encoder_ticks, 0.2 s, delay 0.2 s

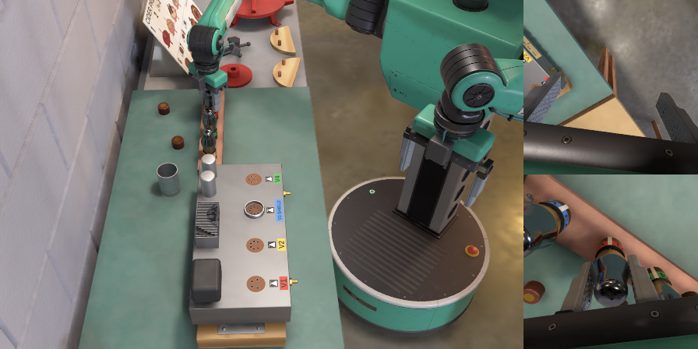R joints 112 92 -118 116 -93 85 -153, 425 -512 81, 0 0 -100, 3 100 0, 38. L joints 127 37 -100 84 -62 105 -132, 590 219 422, 0 0 -100, 0 100 0, 110. Torso joints 549. Base. Camera 1235 416 1094, -51 -46 -73, -67 75 -1
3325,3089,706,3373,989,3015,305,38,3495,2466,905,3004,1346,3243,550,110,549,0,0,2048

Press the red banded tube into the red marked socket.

3355,3086,769,3378,1031,3097,315,29,3495,2466,905,3005,1346,3243,550,110,549,0,0,2048
